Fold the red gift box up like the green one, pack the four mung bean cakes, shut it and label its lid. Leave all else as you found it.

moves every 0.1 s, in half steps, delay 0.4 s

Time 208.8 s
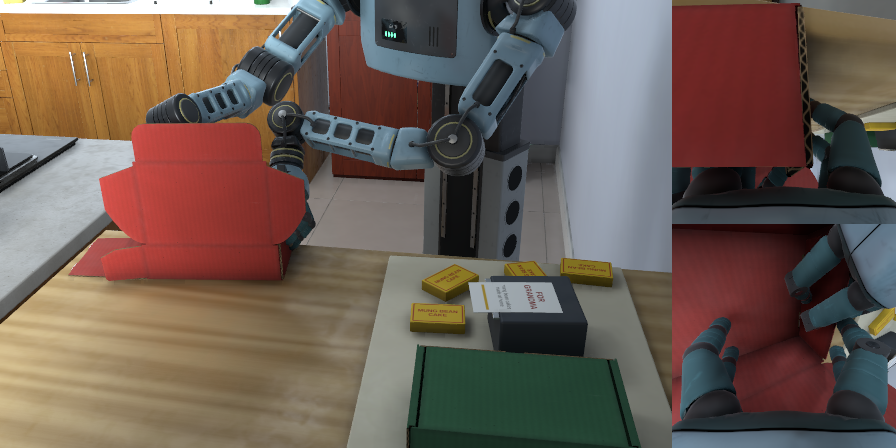C525 R456640530545588488588454492110t519437631i519563631m481563631r481437631e462593607 L471646532494573432599499490005t518516628i519495626m481497629r481516629e547610546

R497526503501500510500i500494503 Lm500511494r500490497
Ri500490505 L500504500r500490497
R503520500i500486506m500497501 Li500499501m500510495
Rt500498499i500483507m500495502 Li500498501r500491497
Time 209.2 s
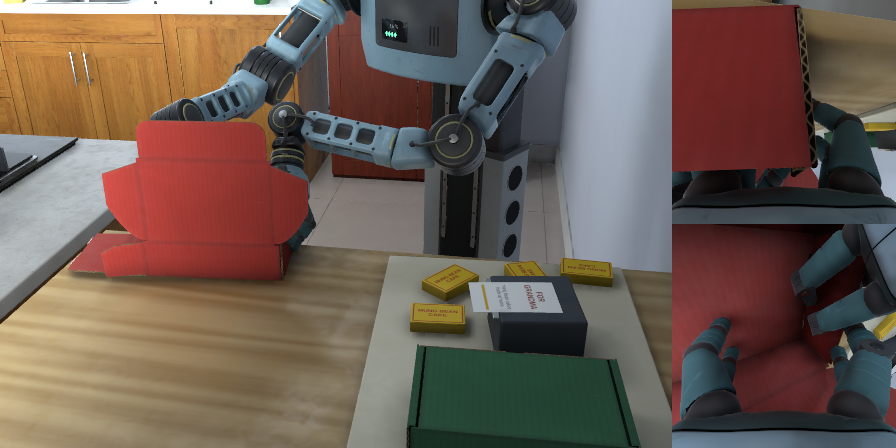C525 R456642530543590489590456493112t519437631i519570628m481564631r481437631e462592606 L471646533494573432599499490008t518517629i519493627m481497630r481517630e547610546

Ri500480507m500494502
Ri500478508m500493503
Rt500497499i500476508m500492503 Lt500501500
Ri500474508
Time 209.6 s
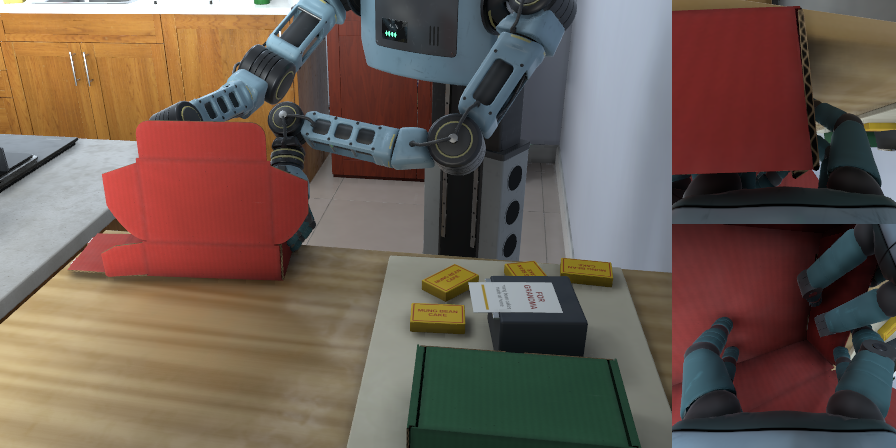C525 R455643530543590489590456493112t519438632i519574626m481567630r481437631e462592606 L471646533494573432599499490009t518518630i519492627m481497630r481517630e547610546

Ri500473508m500492503 Lt500499499m500508496
R504520502i500471508m500492503 Lt500500499i500498500m500504497r500493497
R503524500501500513500i500471508m500491502 Lt500502500i500492502m500493500r500499499
R503528500i500476506 Lt500505502i500487503m500483501r500504501
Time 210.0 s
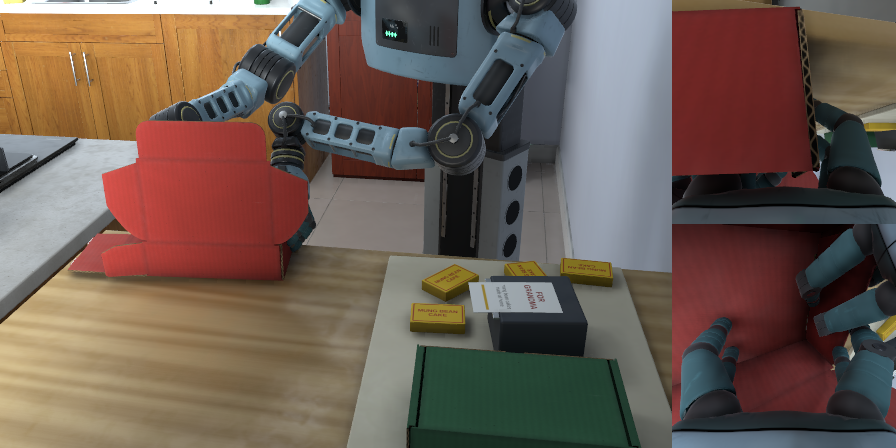C525 R455643530543589489589456493112t519438631i519572627m481566630r481437631e462591606 L471647533494573432599499490011t518518630i519491628m481497630r481518630e547610546

R503530500 L500500500i500488503m500481501r500505501
R503534500501500516500i500474507m500489503 L499498499m500485501r500505501
R504536502501500518500i500473507 L500496497
R504536502t500497499i500471507m500487504 L501496499m500497500
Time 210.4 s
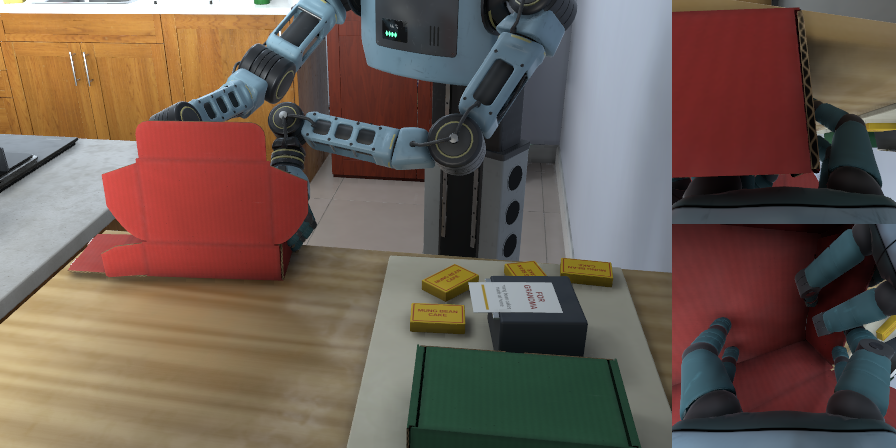C525 R455643530543589489589456493112t519437631i519567629m481566630r481437631e462591605 L471647533494573432599499490013t518519629i519489628m481495630r481518630e547610546

Ri500470507
Rt500495499i500468508m500485505 Li500499500
Rt500495498i500467508m500484505 L501498499
Ri500466507m500483505
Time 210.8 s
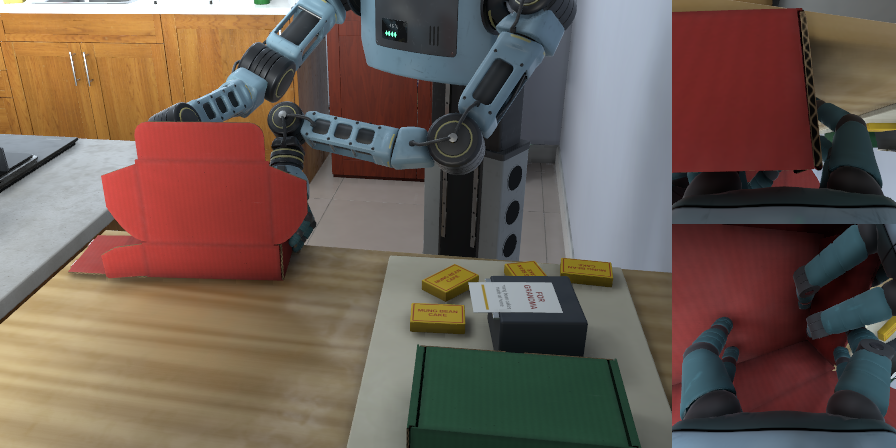C525 R455644530543590489590456493112t519439632i519569629m481567629r481437631e462591605 L471647533494573432599499490028t518523631i519478631m481478631r481523631e547610546

Rt500495498i500465507
R506536500t500495498i500464507m500482505
Ri500463507m500481505
Rt500495498i500462507
Ri500461507m500480506
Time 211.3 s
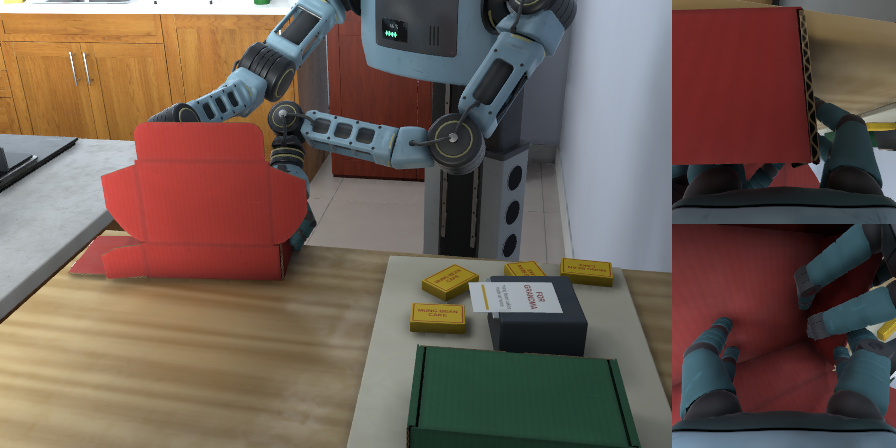C525 R455644530544589489589456493112t519438631i519569629m481567630r481437631e462590605 L471646533494573432599499490030t518523631i519477631m481477631r481523631e547610546

Ri500460507
Ri500459507m500479506 L502500496
Ri500459506m500479505 L500502494
R503538500501500521500i500458506m500479505
Rt500497500i500457506m500478505
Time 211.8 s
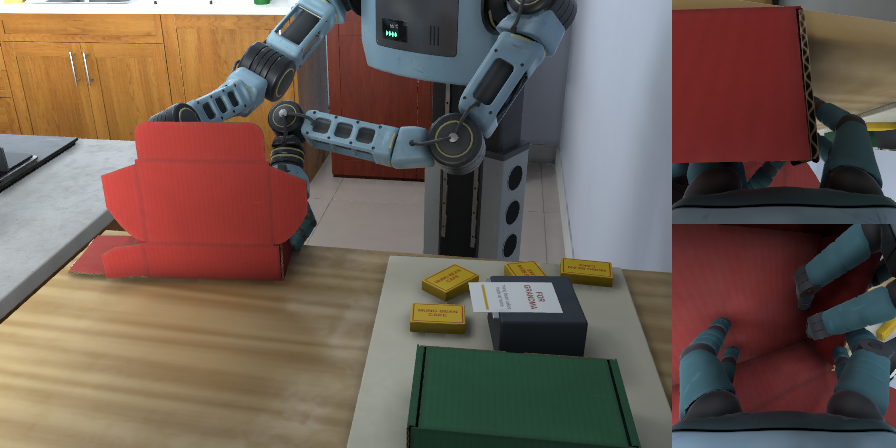C525 R455643530544589489589455493112t519436631i519568629m481566630r481437631e462590605 L471646533494573432599499490030t518523631i519477631m481477631r481523631e547610546

hold
Ri500456505
Ri500455505m500477505
Rt500498499 Lt500495500i500505500m500504500r500495500
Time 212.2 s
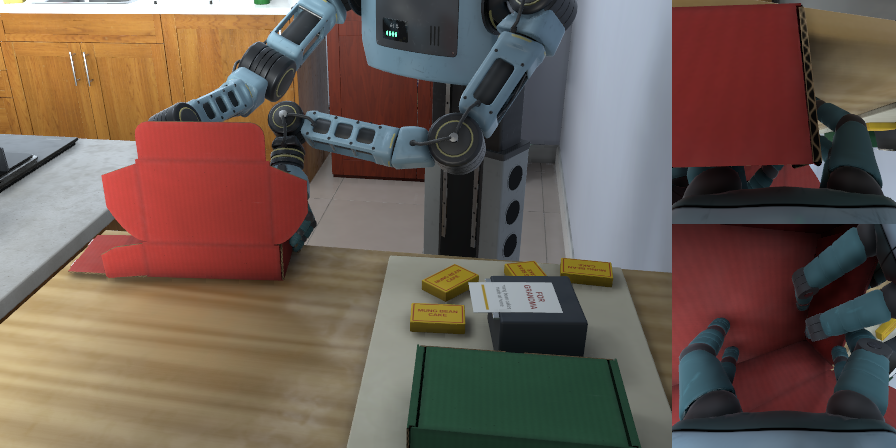C525 R455643530544589489589455493112t519436630i519567630m481565631r481437631e462590605 L471646533494573432599499490030t518523631i519477631m481477631r481523631e547609546

R501542501502500523500i500454505
R501544501501500524500i500453504m500476504 Lt500495500i500505500m500504500r500495500
Rt500499499 Lt500495500i500505500m500504500r500495500
Ri500452504 Lt500499500i500505500m500504500r500499500
R500502497500500500500t499500500 Li500505500m500504500
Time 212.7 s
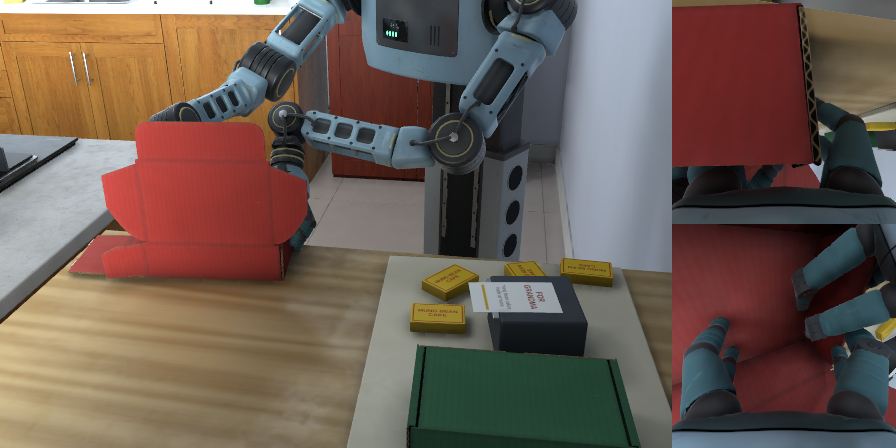C525 R455643530544589489589455493112t519435631i519567630m481565631r481437631e462590605 L471646533494573432599499490026t518521631i519479631m481478631r481522631e547609546

Ri500451504m500475505 Li500505500m500504500r500501499
Rt500501501 Li500505500m500504500r500501500
Rt500502501i500462501m500503500 Li500505500m500504500
Ri500463501m500517497 Li500505500m500504500
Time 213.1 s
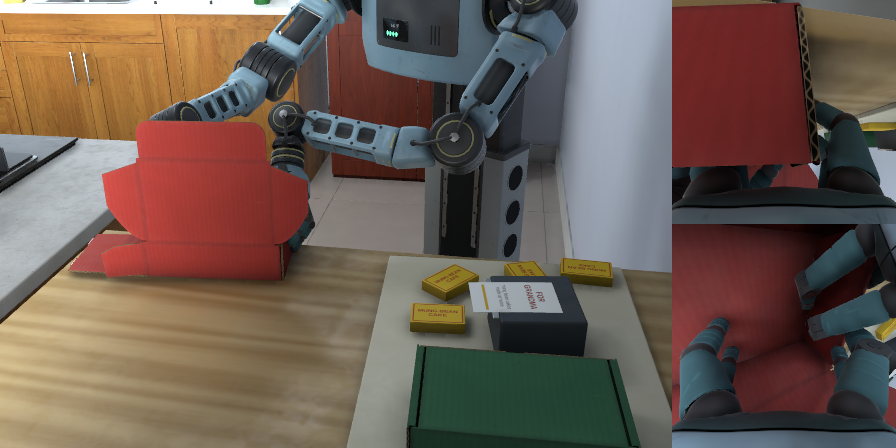C525 R455643530544589489589456493112t519435630i519566630m481564631r481437631e462590605 L471646533494573432599499490017t518517632i519484631m481482631r481519631e547609546

Ri500465501m500519496 Li500505500m500504500
Ri500467501m500514497 Li500500499m500504501
Ri500468502 Lt500499500i500502499m500499500r500499500
Ri500469502 Lt500496498i500506497m500504498r500494498
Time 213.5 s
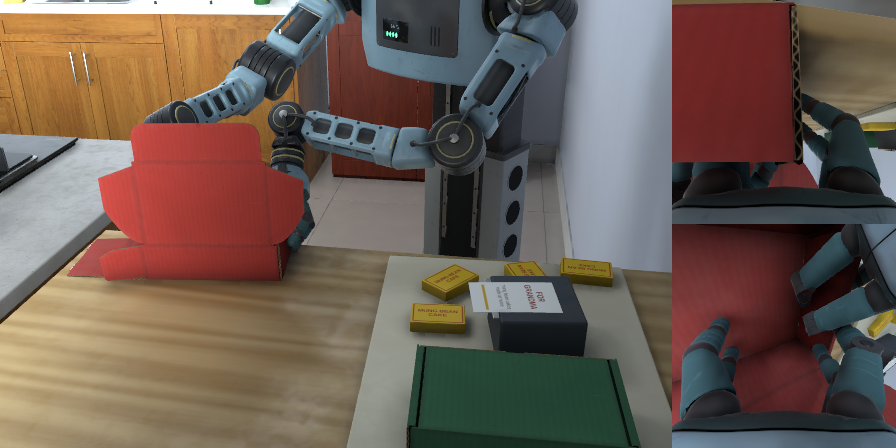C525 R456642529547587489587452493103t518436631i519556633m481546635r481437631e462589604 L471646532494573432599499490012t518517631i519489631m481487631r481520631e547610546

Ri500470502m500502499 Lt500493497i500512495m500508495r500489496
Ri500471502 Lt500493497i500513495m500510495r500488496
Ri500472502
R497506500t500498500i500475504m500502500r500498500 Lt500498500i500505498m500503499r500497499
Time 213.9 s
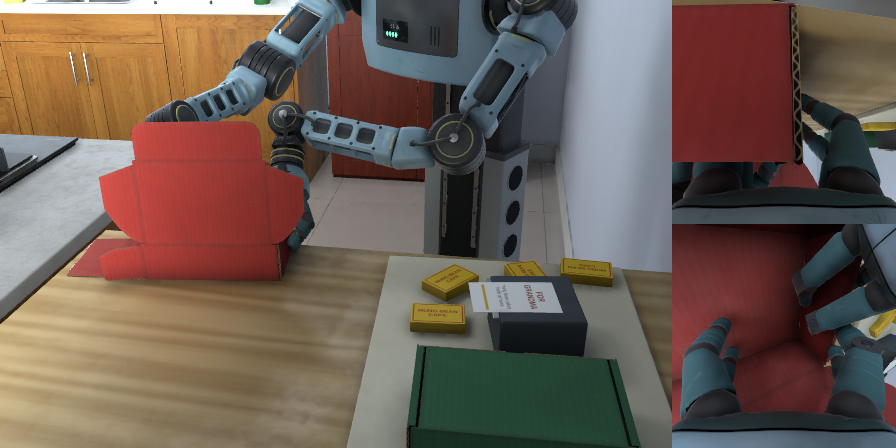C525 R456642529547588489588453493103t518437631i519557633m481561632r481437631e462589604 L471646532494573432599499490011t518517631i519490631m481490631r481520631e547609546

R497496500i500476504 Lt500501500i500499500m500499500r500501500
R497488497498502510500i500478504r500498500 Lt500503500i500497500m500497500r500503500
R497486494500502511500i500481504 Li500497500m500497500r500503500
R502490493498502510500i500491502
R503496494498500507500i500501500 Lt500499500
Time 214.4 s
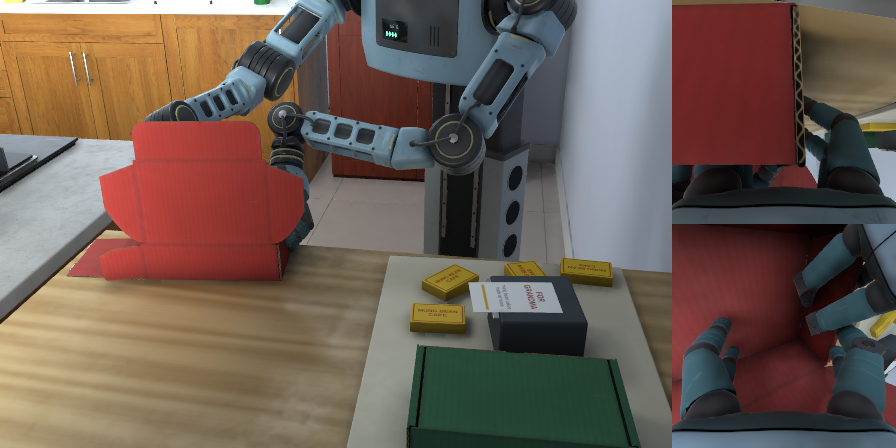C525 R455642529546588490588453493105t518437631i519558633m481563631r481437631e462590604 L471646532494573432599499490005t518514630i519492631m481493629r481515630e547610546

R503504497500500506500i500505499 L504498499
R504510499i500509498 L503500494r500498500
R504510499i500511497 L503500489500498503500m500502499
Ri500511497 L503502483
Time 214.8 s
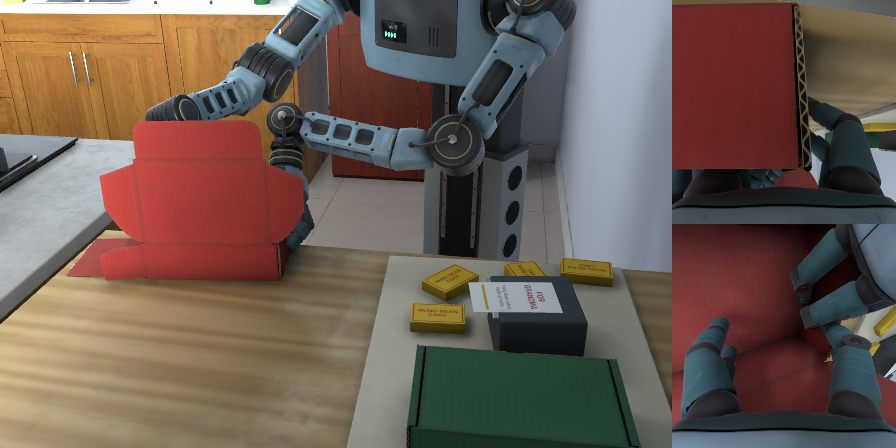C525 R454640528542590489590457492094t518435631i519545637m481565631r481435631e462590605 L471646532494573432599498490011t518517630i519489631m481487630r481518630e547610546

R501502501i500511497 L503502483500496503500i500496500m500497500
Ri500512496 L503504486m500496501
Ri500512496 L503506492
Ri500512496 L502510496
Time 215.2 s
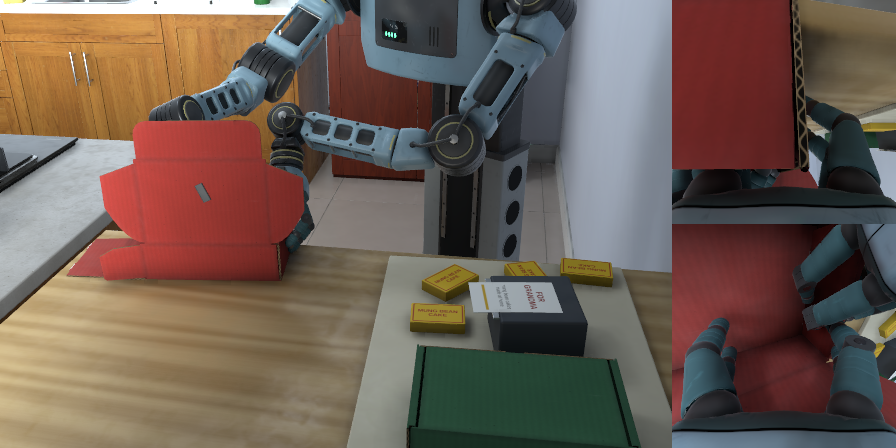C525 R455641528540591489591459492102t518435631i519553635m481565631r481435631e463590604 L471646531494573432599499490010t518515630i519489631m481488630r481517630e547610545

Ri500511496 L501510499t500499500m500499500
hold
hold
Ri500502499
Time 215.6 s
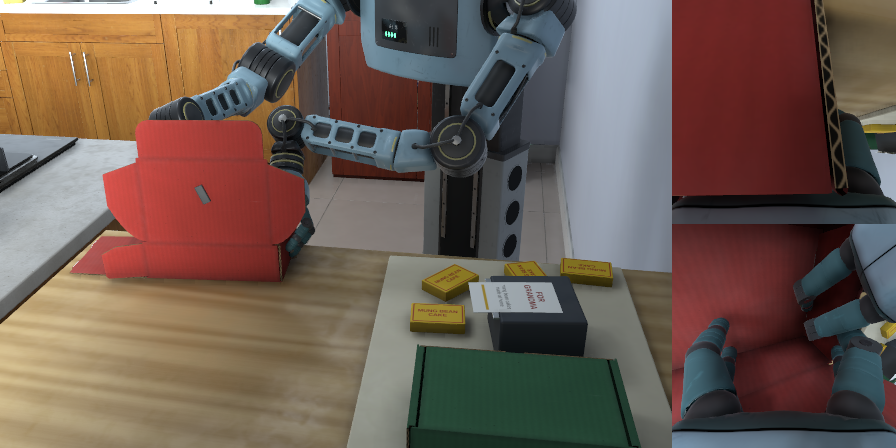C525 R454641528540591489591459492109t518435631i519560633m481565631r481435631e463590604 L471647528494573432600500492015t518516630i519486631m481486630r481516630e548610544

Ri500498501 Lt500498500
Ri500496502
Ri500495502
hold
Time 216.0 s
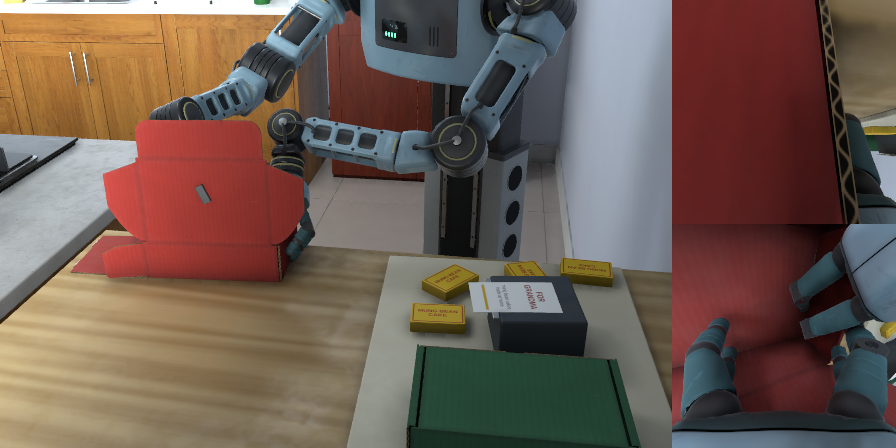C525 R455641528540591489591459493112t518435631i519570629m481565631r481435631e463590604 L471648528494573432600500492015t518516630i519485631m481485630r481516630e548610545

Ri500495502
Li500501499
Ri500495502
hold
R503500503i500494502 Li500501500
hold
L501498501t500501501i500503501m500503501r500498501
R504498507496504498500i500494502 L504492507500504500500t500502501
R507496513496508496500 L505484511500506500500i500504501r500498501
R510494516494510494500 L507482513500508500500i500505500m500504500r500497501
R510494516496508496500 L505484511500506500500i500505500m500505500r500496500
